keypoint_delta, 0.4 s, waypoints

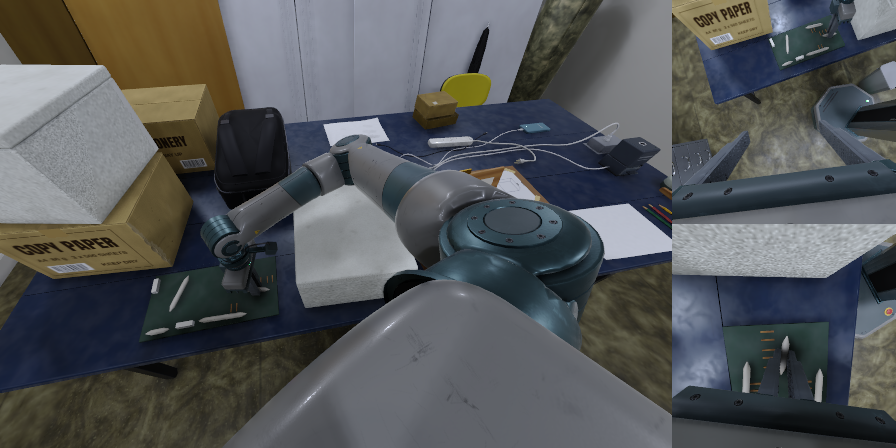R -229 674 296, 0 100 0, 1 0 -100, 12. L -518 335 -139, 1 95 30, 100 0 -1, 128. Base. Head -45 52. Camera 1448, 0 78 62, 100 0 0

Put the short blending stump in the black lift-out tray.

R502471501499501495498500504 L500500500 B500500500 E501499
